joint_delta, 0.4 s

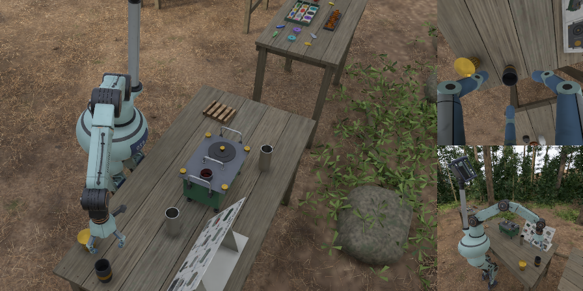R joints 61 51 64 7 62 -16, 295 -566 219, 0 0 -100, 66 -75 0, 84, tips 0 -50 147, 44 25 147, -43 25 147. Torso joints 287. Base. Camera 953 -1168 1575, -27 65 -71, 90 42 5

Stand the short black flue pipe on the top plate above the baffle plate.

R521612382502503491501t500500500i500501500m500500500 B500500500
